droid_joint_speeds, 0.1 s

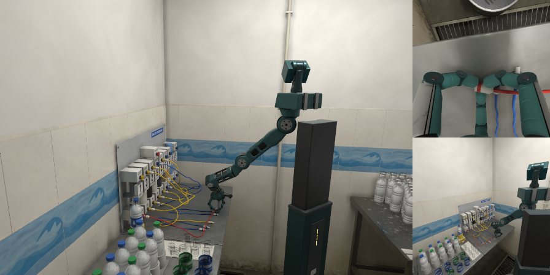R joints -39 38 23 -33 -85 -50, 435 217 5, -2 1 -100, -15 99 2, 14, tips 0 -14 134, 12 7 134, -16 9 136. Torso joints 827. Base. Camera -900 1178 849, 82 -53 -20, -54 -84 1

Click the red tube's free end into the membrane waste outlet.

[0.23, 0.37, -0.77, -0.12, 0.45, 0.06, 1.00, 0.000, 0.000, 0.000, 0.000, 0.000, 0.000, 0.000, 0.000, 0.000, -0.005, 0.000, 0.000, 0.00]
